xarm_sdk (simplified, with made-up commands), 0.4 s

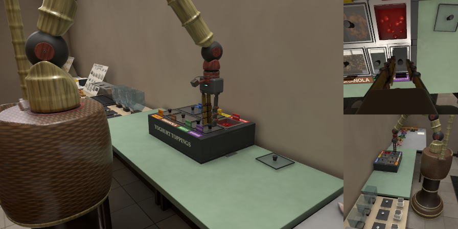R 583 -178 147, -1 0 -100, -3 -100 0, 32. Base. Camera -120 -944 491, 53 80 -29, 83 -56 -3
arm.set_servo_cartesian([583.4, -178.1, 146.8, 180.0, 0.4, -1.5])
arm.set_gripper_position(207)
base.move(0.0, 0.0, 0.0)

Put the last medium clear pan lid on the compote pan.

arm.set_servo_cartesian([609.7, -218.4, 170.5, 179.9, 0.3, -2.2])
